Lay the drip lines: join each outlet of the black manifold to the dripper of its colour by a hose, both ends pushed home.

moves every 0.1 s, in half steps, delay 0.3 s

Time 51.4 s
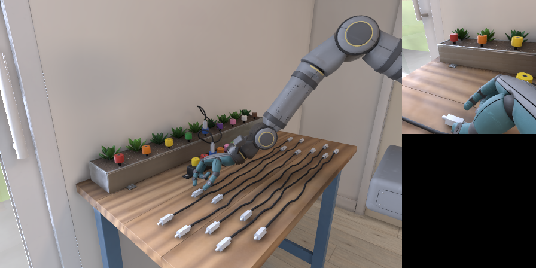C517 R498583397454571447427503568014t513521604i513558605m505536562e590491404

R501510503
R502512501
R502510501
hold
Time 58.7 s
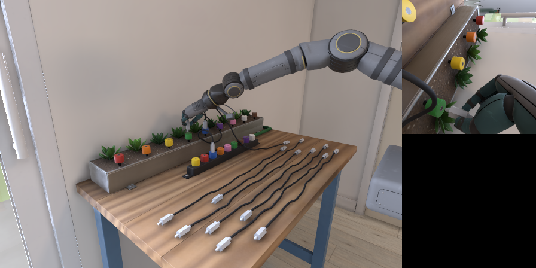C517 R488556459474570566407500463003t513529604i513551605m506538553e596497419

R501508503
R501508503
R503506503
R504506501
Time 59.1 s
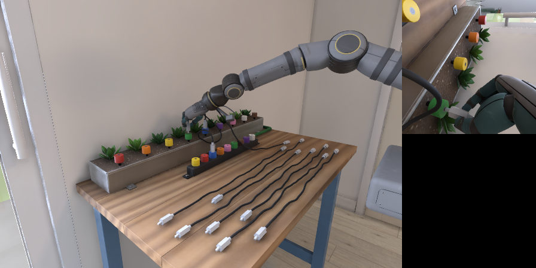C517 R489557459475570566407501463003t513529604i513551605m506538553e596497419

hold
Rt503513496i502488496
Rt503515495i502486495
Rt503517494i502484494
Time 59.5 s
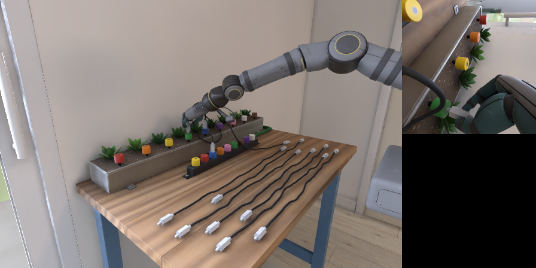C517 R489558459474570566407501463003t512529604i513552605m506538553e595497418

Rt503519492i503481492
Rt504525488i504476489
R501506503t505531483i506470484
R503508503i506469483
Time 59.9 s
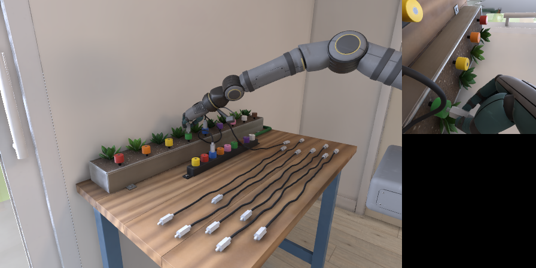C517 R489558459474570566407501463002t513530604i513551605m506538553e595497418

R503512503t506531483i506468482
R505512504
R505514504
R506518506
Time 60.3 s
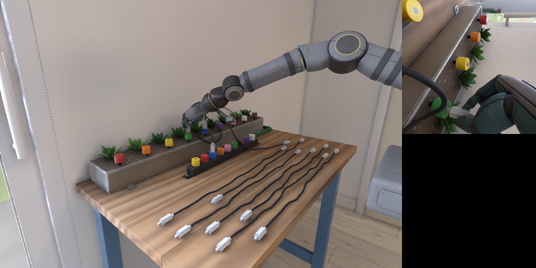C517 R489558460474570566407500463001t512531603i513551605m506538553e595497418

R506520506
R506522506
hold
hold
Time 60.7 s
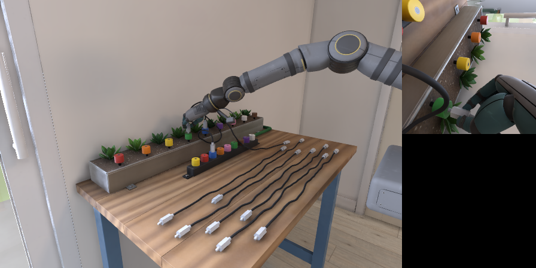C517 R489559460474570566407500463001t512531603i513551605m506538553e595497418

hold
R503508503
R500500500t506524488i505475488
R500498500t502509497i502491497
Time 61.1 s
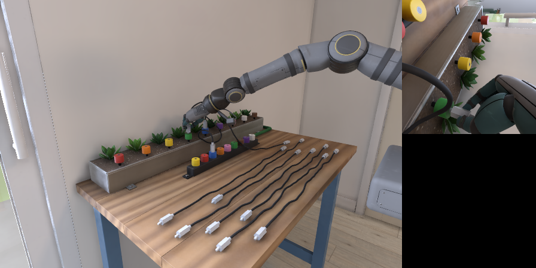C517 R489559460473570566407500463000t511531603i513551605m506538553e595497418

Rt500499500i500501500
Ri500501500
Rt500499500i500502500
Rt500498500i500502500
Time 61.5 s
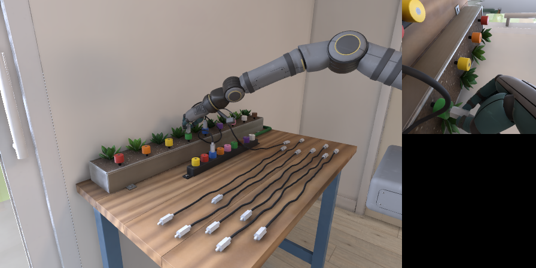C517 R489559459474570566407501463003t512530604i513552605m506538553e595497418

Rt500497500i500502500
hold
Rt500497500m500500502
R500492500499500504500t501497500i500499500m500500505
R500484500498500506500i500499500m500498506
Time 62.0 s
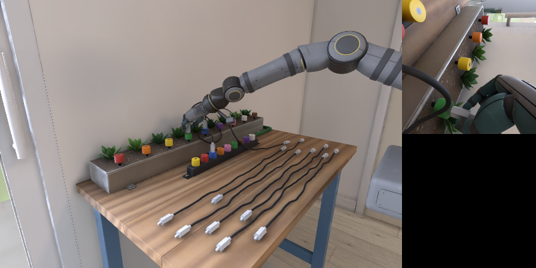C517 R489559460475570566407501463007t511527604i513555605m506538553e595497418

R500476500497500509500t501498501m500499506
R500474500497500509500
R500480500497500508500m500501503
R500490500m500500502
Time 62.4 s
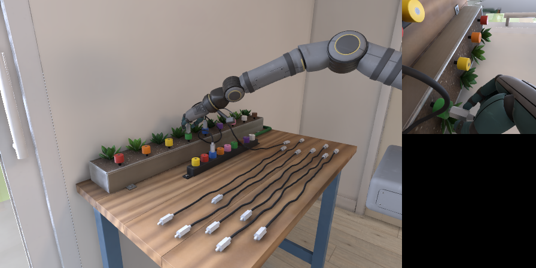C517 R489558459474570566407500463009t512525604i513555605m506537557e595497418

hold
hold
R502500501
Rt501504500i500498500
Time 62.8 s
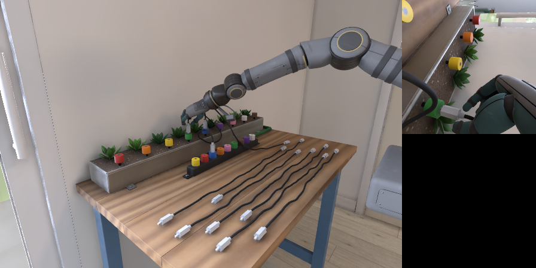C517 R489555459471570565407495463010t512523605i513555605m506536562e596495418

R503502499t500506500i500495500
hold
R502500501t500505500i500495500
Rt500505500i500495500
Rt500506500i500495500
Rt500503499i500497499
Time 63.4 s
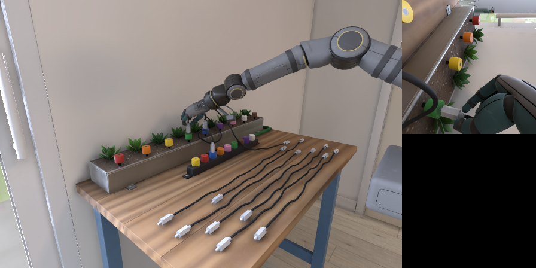C517 R489555459471570565407495463003t513528605i513551605m506536562e596495418

Rt501507497i501493497m500500499
Rt501508497i501492497m500500497
R502504501t501509497i501491497
R502508501m500500497
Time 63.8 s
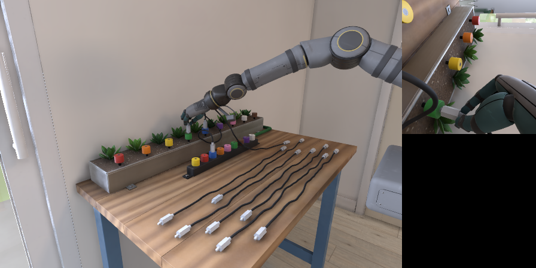C517 R489555459471570565407495463000t512531605i513549606m506536562e596495418

R501512503m500500497
R501516503t502510497i502490497
R503518503t502512496i502488496m500500497
R503522503t502514495i502486495
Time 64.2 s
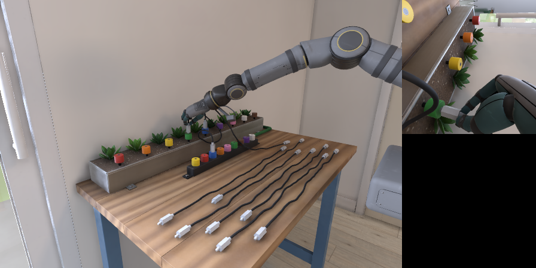C517 R489555459470570565407495463000t512532604i513548605m506536559e596495418

R502526505t503515495i503484494m500500497
R502530505t503516494i503482493
R504534506t504517493i504481492
R506536506m500501499
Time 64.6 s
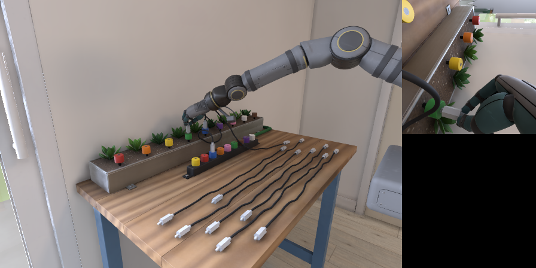C517 R489556459470569565407494463000t511533604i513548606m506536556e596495417

Rm500501499
hold
hold
hold
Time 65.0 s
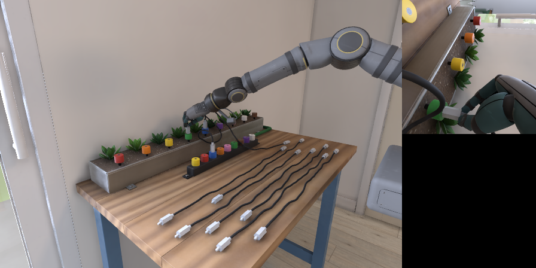C517 R489557459469569565407493463000t510534604i513549606m506537554e595495416

R503516503
R504504499
R503502499t504509496i502487495m500500502
Rt503497499i501499498m500500504
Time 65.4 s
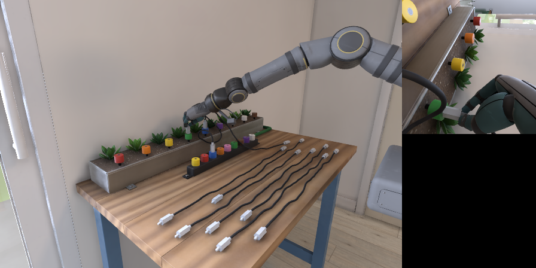C517 R489557459469569565407493463000t510534604i513549606m506537553e595495416

Rt502488501i499508500m499500506
Rt502488501i499509500m500499504
Rt502487501i500509500m500500502
R502500501t501495500i500506500m500500502
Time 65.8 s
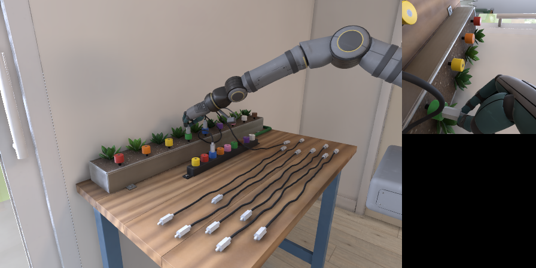C517 R489557459470570565407495463000t512531603i513550605m506537557e596494416

Rt500499500i500501500
R503496499
R506484487m500500502
R514468473
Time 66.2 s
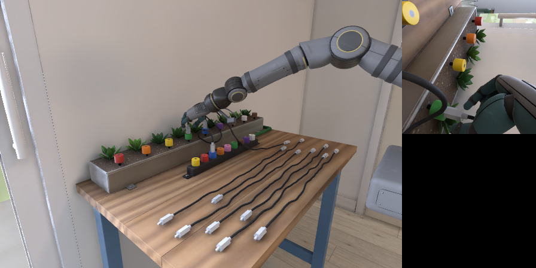C517 R489557459471570565407495463015t513521604i513559605m505537560e596494416

R521444457
R531424445m500500501
R537400441500502500500
R544386441500506500500
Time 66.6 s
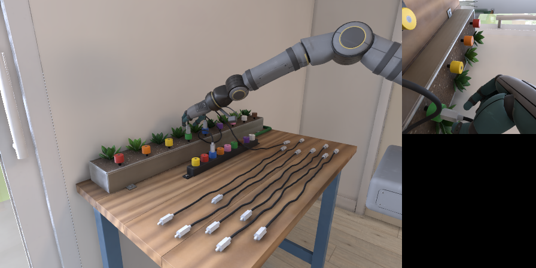C517 R490554455471570565407495463014t513521605i513558605m505537561e596489413

R556380447500514500500e566414451
R572390457499522497500e569418441
R598428474499530497500e568424426
R620472490499538496500e560434413
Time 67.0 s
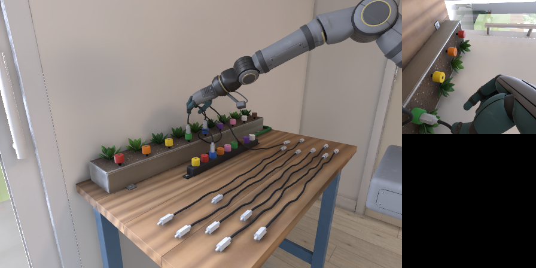C517 R495540448471570566407495464014t513521605i513558605m505537562e601479407

R634512504499544497500e554448417
R639536514499548497500
R638546524499552497500
R634548533499552497500
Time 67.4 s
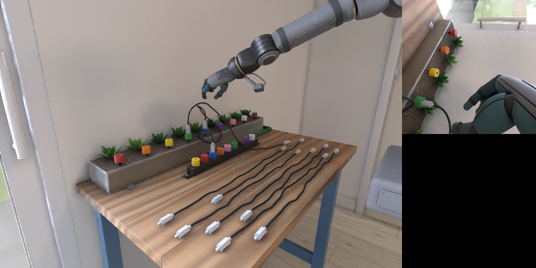C517 R513530443485570570402496482014t513521605i513558605m505537562e613464393

R628544546499554496500
R622538557499554496500
R615528571499554496500
R610522580499554496500
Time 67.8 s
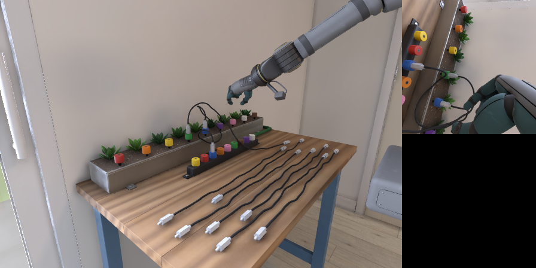C517 R534536448504571570400497509014t513521605i513558605m505537562e620461388

R606516587499554496500
R604514593499554497500
R605514595499554497500
R606516598497552497500
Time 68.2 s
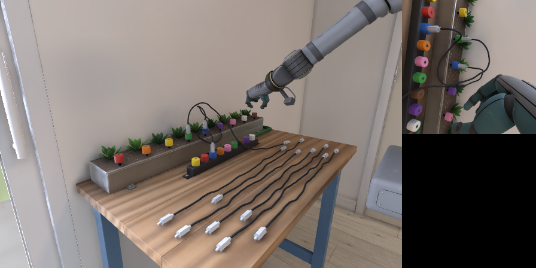C517 R552540459525571566407499537014t513521605i513558605m505537562e622460389

R608524598497552497500
R604538597497550497500
R595564587499548497500
R580590574499542497500
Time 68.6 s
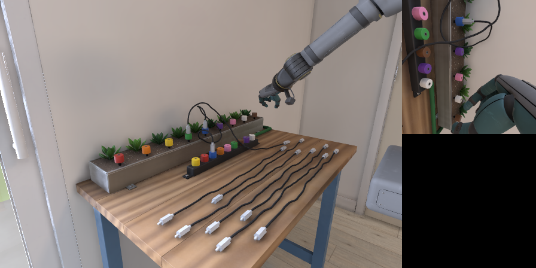C517 R569543473544571555421501561014t513521605i513558605m505537562e620461393

R563616557499538497500
R546628545498532499500
R535630533500522500500
R527620526500512500500
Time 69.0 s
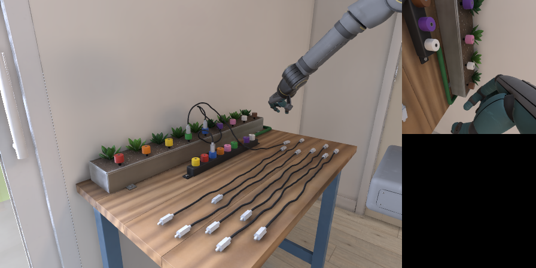C517 R581552484555571544436503577014t513521605i513558605m505537562e615465398

R523600519
R516578514
R512550508
hold
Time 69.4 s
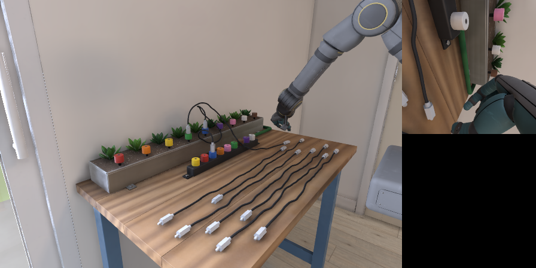C517 R587572489561571536446503584014t513521605i513558605m505537562e604476406

R501510503
hold
hold
hold
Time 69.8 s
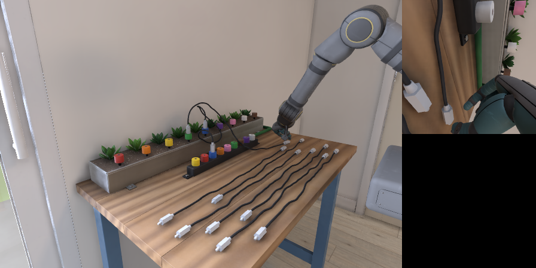C517 R589580491561571536446503584014t513521605i513558605m505537562e599482409

R504508501
R505518504
R507528504500502500500
R505534504
R504532501
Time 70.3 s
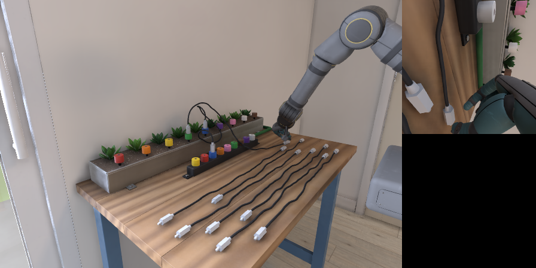C517 R589581491561571536446503584014t513521605i513558605m505537562e599483410

R502526501
hold
R499508502
hold
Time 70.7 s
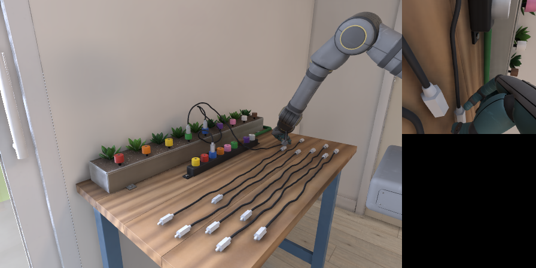C517 R590585491561571536447503585014t513521605i513558605m505537562e597486411

R502506501t500503500i500497500
R502506501t500505500i500496500
Rt500505500
Rt500505500i501495500
Rt500505500i501494500
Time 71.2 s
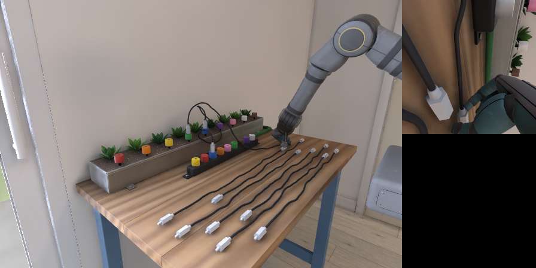C517 R590586492561571536447502585012t512522605i512556605m505537562e596487411

Rt500505500i501494500
Rt500505500i501493500
Rt501506498i502491497
Rt502518493i504479492m500500498
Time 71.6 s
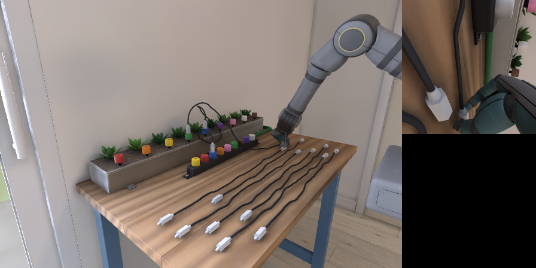C517 R589586492561571537446502584006t513528605i512555606m505537562e596487411

Rt504528485i507469483m500500497
Rt504530484i507466482
Rm500500497
Rm500500497
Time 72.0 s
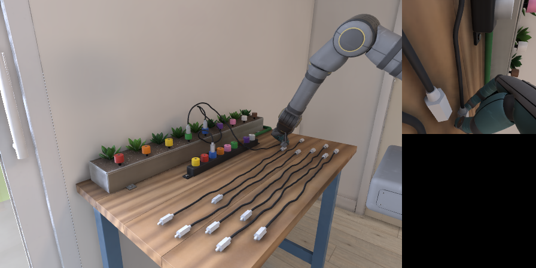C517 R589586492561570537446502584002t513531604i513553606m505537561e596487411

hold
Rm500500497
hold
hold
R503486499t503526486i506469484m500500498
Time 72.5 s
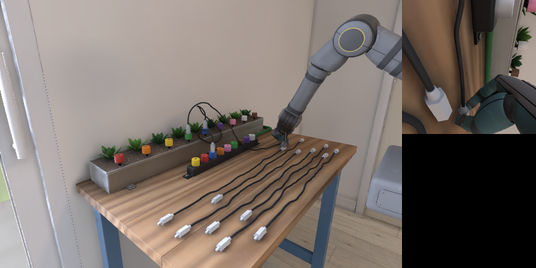C517 R590586492561571537446502584000t513532604i513552606m506537556e596487411

R503464499496500501500t503524488i506471486m500500498
R502430501494504504500t502523489
R501404503492510512500t501518493i504478491m500501498
R501392503488516521500t499510496i502486495
R499390502485522531500t500511496
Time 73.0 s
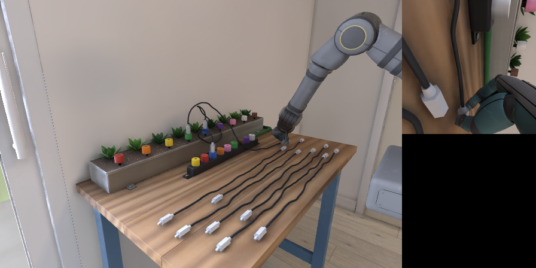C517 R590582492561571535447503585001t514531604i513552605m506537554e599484410

R493396496483526537500t500511496i502488496
R483406488483530538500
R474420478484530541500
R465434471484530541500
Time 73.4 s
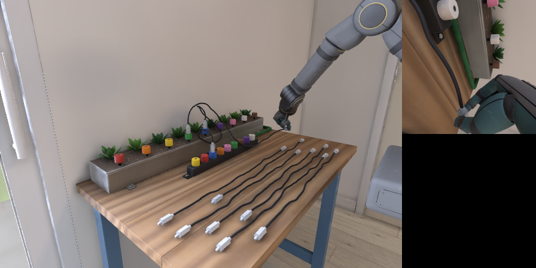C517 R589566491553581524455503589003t513530604i513551605m506538552e609473408

R460446467486530542500
R459454465488530542500
R458462462490530543500
R459466460492530542500
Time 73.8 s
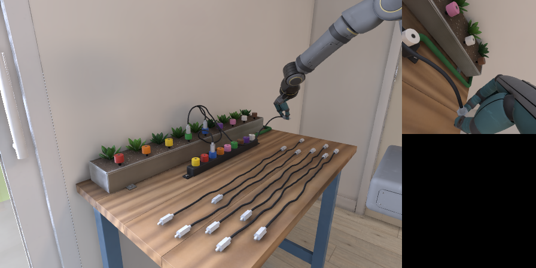C517 R584555487537592510469502595003t513529604i513551605m506538552e617467406

R459470460494530542500
R459472460496530543500
R457474460498530544500
R457478460498530544500
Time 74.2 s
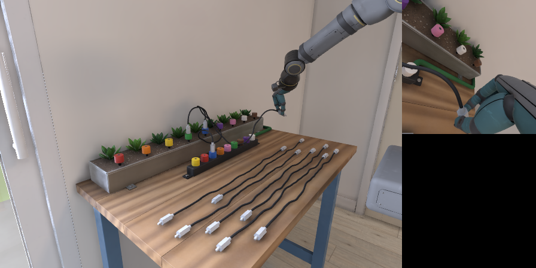C517 R577550481516599501485502599003t513529604i513551605m506538552e620464402

R455482459500530544500
R452488460502530545500
R450494460504530544500
R448498461504530544500
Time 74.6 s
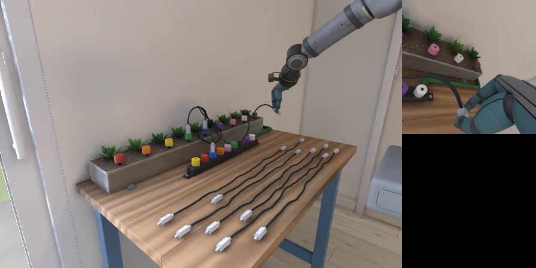C517 R570546474493600499500501600003t513529604i513551605m506538552e623462398

R446506460507530542500
R443512462508530543500
R441520463511530542500
R438528464511530542500
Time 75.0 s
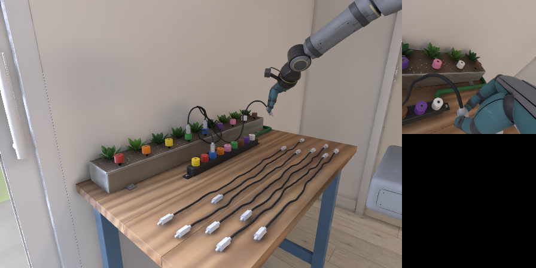C517 R561546468471596504516501599003t513530604i513551605m506538552e623461394

R440532467512528540500
R440536471511526536500
R451548477507524528500e413540447
R456546487507522523500e387564398
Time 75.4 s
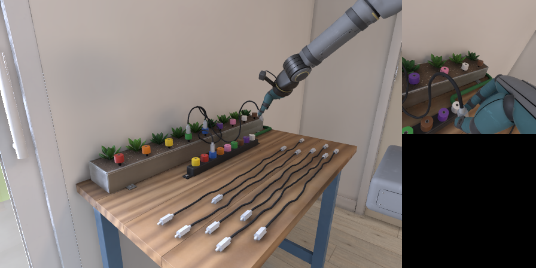C517 R551549463452587516531500595003t513530604i513551605m506538552e617462391

R455528495510516520500t499512496e387578374
R451508502514512522500t500515495i503485495e409580389
R450500504514510520500t500517493i503483493e431574417
R454516512511510517500t501519492i504480492e440576448
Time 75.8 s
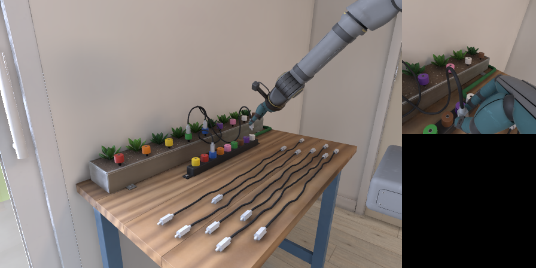C517 R545556460445580524542502591003t513530604i513551605m506538552e607467386

R454536524507508511500t501521491i503478491e438580477
R457550532t501523490i504476490e442580495
R469554528e453572503
R483546519i502477489
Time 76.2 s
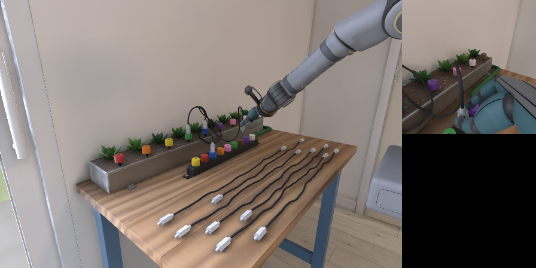C517 R536558461439572533547500588002t513530604i513551605m506538552e592482370

R493530508t503521491i502479490
Rt502514495i501486495
Rt502511496i501490496
hold
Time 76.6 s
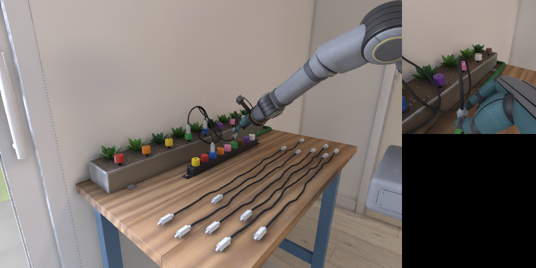C517 R532565465438571534548500588002t512530604i514550606m506538552e585491370

hold
hold
hold
R501504503
